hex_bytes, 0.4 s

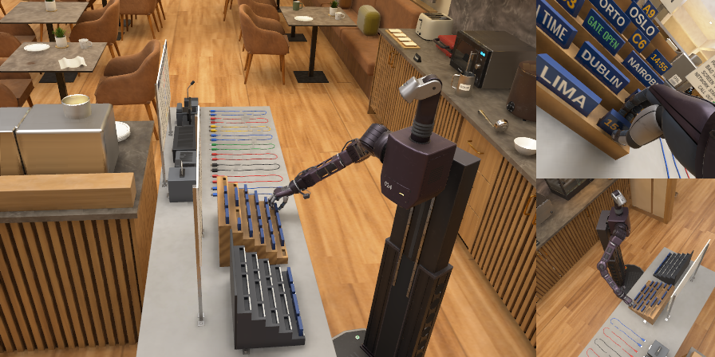R 87 1318 1812, -27 96 -3, -96 -27 -10, 21, tips 13 23 105, 20 56 106, 5 56 106, -8 33 56, -18 32 50. Base. Camera 1379, 2 54 84, 100 -4 0

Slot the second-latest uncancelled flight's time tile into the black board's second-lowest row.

800800800800800800FFF8008827F48027577F680177B7F5800800800800800800800800800
